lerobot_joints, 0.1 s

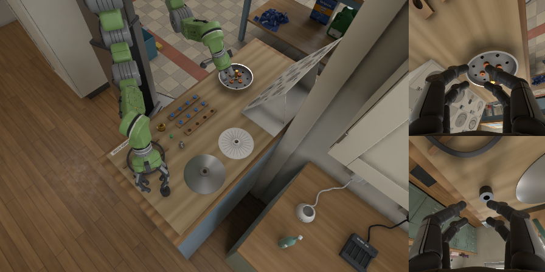R joints 49 2 57 55 146 107 55, 457 -626 979, 28 -31 -91, 74 67 0, 36, tips 18 -26 146, 18 26 147, -18 26 147, -18 -26 147. L joints -40 11 41 68 93 154 93, 510 -49 994, 26 22 -94, -62 78 1, 29, tips 19 22 147, 18 -22 146, -18 -23 147, -18 22 147. Torso joints 758. Base. Camera 721 -825 1835, -18 46 -87, 92 40 2
{"right_j1.pos": 48.9, "right_j2.pos": 1.8, "right_j3.pos": 56.6, "right_j4.pos": 55.3, "right_j5.pos": 146.1, "right_j6.pos": 107.5, "right_j7.pos": 54.9, "right_grip.pos": 29, "right_thumb_x.pos": 18.4, "right_thumb_y.pos": -26.3, "right_thumb_z.pos": 146.4, "right_index_x.pos": 18.4, "right_index_y.pos": 25.9, "right_index_z.pos": 146.8, "right_middle_x.pos": -18.4, "right_middle_y.pos": 25.9, "right_middle_z.pos": 146.8, "right_ring_x.pos": -18.4, "right_ring_y.pos": -25.9, "right_ring_z.pos": 146.8, "left_j1.pos": -39.7, "left_j2.pos": 11.3, "left_j3.pos": 41.5, "left_j4.pos": 67.9, "left_j5.pos": 93.1, "left_j6.pos": 153.8, "left_j7.pos": 92.9, "left_grip.pos": 23, "left_thumb_x.pos": 18.6, "left_thumb_y.pos": 22.1, "left_thumb_z.pos": 146.6, "left_index_x.pos": 18.4, "left_index_y.pos": -22.4, "left_index_z.pos": 146.3, "left_middle_x.pos": -18.4, "left_middle_y.pos": -22.5, "left_middle_z.pos": 146.9, "left_ring_x.pos": -18.4, "left_ring_y.pos": 22.3, "left_ring_z.pos": 146.5, "t1.pos": 758.0, "forward.pos": 0.0, "left.pos": 0.0, "turn_left.pos": 0.0}

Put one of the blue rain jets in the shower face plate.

{"right_j1.pos": 48.9, "right_j2.pos": 1.8, "right_j3.pos": 56.7, "right_j4.pos": 55.4, "right_j5.pos": 146.1, "right_j6.pos": 107.5, "right_j7.pos": 54.9, "right_grip.pos": 29, "right_thumb_x.pos": 18.4, "right_thumb_y.pos": -26.8, "right_thumb_z.pos": 146.4, "right_index_x.pos": 18.4, "right_index_y.pos": 25.6, "right_index_z.pos": 147.0, "right_middle_x.pos": -18.4, "right_middle_y.pos": 25.6, "right_middle_z.pos": 147.0, "right_ring_x.pos": -18.4, "right_ring_y.pos": -25.6, "right_ring_z.pos": 147.0, "left_j1.pos": -45.9, "left_j2.pos": 13.6, "left_j3.pos": 37.1, "left_j4.pos": 70.5, "left_j5.pos": 100.6, "left_j6.pos": 146.6, "left_j7.pos": 89.6, "left_grip.pos": 22, "left_thumb_x.pos": 18.6, "left_thumb_y.pos": 22.0, "left_thumb_z.pos": 146.6, "left_index_x.pos": 18.4, "left_index_y.pos": -22.5, "left_index_z.pos": 146.4, "left_middle_x.pos": -18.4, "left_middle_y.pos": -22.8, "left_middle_z.pos": 147.0, "left_ring_x.pos": -18.4, "left_ring_y.pos": 21.8, "left_ring_z.pos": 146.9, "t1.pos": 758.0, "forward.pos": 0.1, "left.pos": 0.0, "turn_left.pos": 0.0}
